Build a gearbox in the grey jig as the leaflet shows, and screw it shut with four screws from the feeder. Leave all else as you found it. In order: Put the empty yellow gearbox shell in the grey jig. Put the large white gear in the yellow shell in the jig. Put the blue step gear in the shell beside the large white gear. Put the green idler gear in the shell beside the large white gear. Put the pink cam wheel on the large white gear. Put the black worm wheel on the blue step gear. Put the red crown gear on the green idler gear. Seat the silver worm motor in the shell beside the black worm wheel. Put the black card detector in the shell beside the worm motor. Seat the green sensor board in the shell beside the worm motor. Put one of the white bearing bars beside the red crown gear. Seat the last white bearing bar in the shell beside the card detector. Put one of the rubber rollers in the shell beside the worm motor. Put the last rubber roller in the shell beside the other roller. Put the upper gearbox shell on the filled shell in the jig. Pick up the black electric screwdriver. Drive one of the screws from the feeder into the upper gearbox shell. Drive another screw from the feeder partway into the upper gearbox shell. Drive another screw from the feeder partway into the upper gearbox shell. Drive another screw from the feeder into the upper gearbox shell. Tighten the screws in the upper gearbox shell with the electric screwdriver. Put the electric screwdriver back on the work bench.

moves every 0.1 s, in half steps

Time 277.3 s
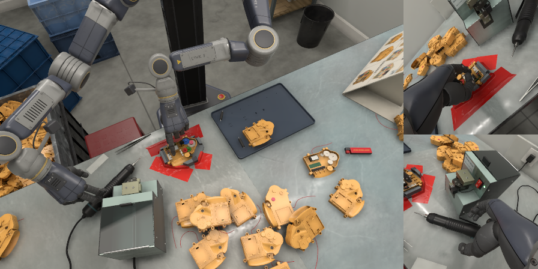C560 R414665306512595528574510433060t515510624i523584625m506585625r490540566l479539560e394630381 L466677352500600500471500596000t533421594i529390621m505460564r490463559l478462554e535626398

L496498501500486500500
L496496501498486500500
L496496501498486500500
L494496501500486500500
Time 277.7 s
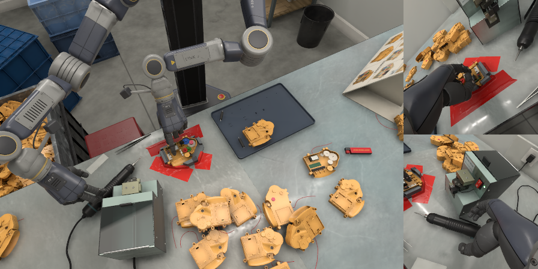C560 R414665306512595528574510433060t515510624i523584625m506585625r490540566l479539560e394630381 L465677351500600500461500592000t533421594i529390621m505460564r490463559l478462554e530626398

L496498501500488500500
L496498501500492500500
hold
hold
